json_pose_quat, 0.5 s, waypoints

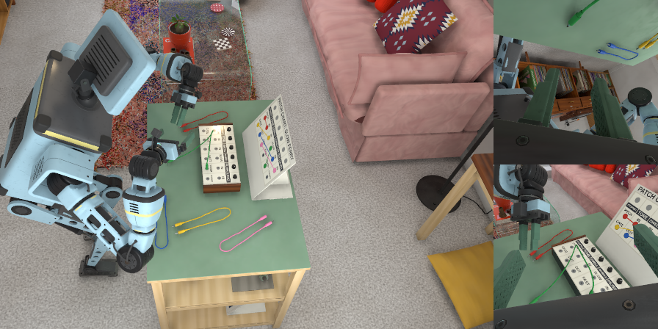R 440 -133 1112, 48 84 -27, 87 -40 29, 110. L 439 112 896, -33 -66 -67, 55 -71 43, 34. Base. Camera 464 -1159 2350, 13 58 -81, 99 -11 8
{"right": {"position": [0.440, -0.133, 1.112], "rotation": [0.219, -0.620, -0.502, -0.562], "gripper": 0.110}, "left": {"position": [0.439, 0.112, 0.896], "rotation": [0.308, 0.888, 0.220, -0.262], "gripper": 0.034}, "base": [0.000, 0.000, 0.000]}

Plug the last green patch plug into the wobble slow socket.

{"right": {"position": [0.439, -0.133, 1.112], "rotation": [0.220, -0.620, -0.502, -0.562]}, "left": {"position": [0.434, 0.042, 0.805], "rotation": [0.123, 0.873, 0.286, -0.375]}}
